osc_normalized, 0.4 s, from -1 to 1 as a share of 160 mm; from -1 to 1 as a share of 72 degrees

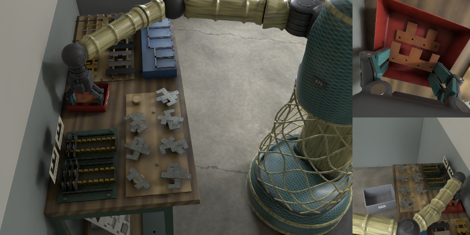R 889 -549 27, 0 0 -100, -79 61 0, 99. Camera 1198 470 1038, -40 -54 -74, -80 60 -1

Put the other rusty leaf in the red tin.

[0.000, 0.003, -0.099, -0.002, -0.002, 0.000, -0.62]
